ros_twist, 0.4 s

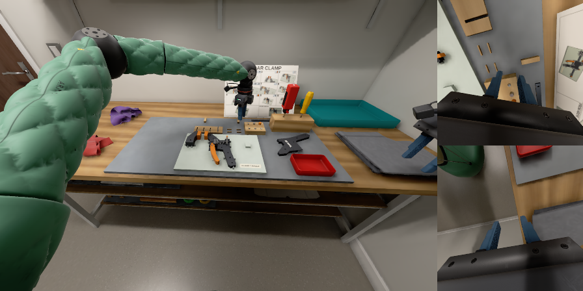R 453 -522 154, 0 0 -100, 100 0 0, 43. L 838 -81 77, 0 0 -100, 89 -45 0, 33. Base. Head 3 38. Camera 145 0 435, 78 5 -63, 5 -100 0

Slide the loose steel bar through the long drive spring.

right_twist: {linear: {x: 0.001, y: -0.001, z: -0.001}, angular: {x: 0.00, y: 0.00, z: 0.00}}
right_gripper: {position: 0.043}
left_twist: {linear: {x: 0.120, y: -0.137, z: -0.018}, angular: {x: 0.01, y: 0.00, z: 0.80}}
left_gripper: {position: 0.033}
cmd_vel: {linear: {x: 0.000, y: 0.000}, angular: {z: -0.002}}
head: {pan: 0.00, tilt: 0.00}
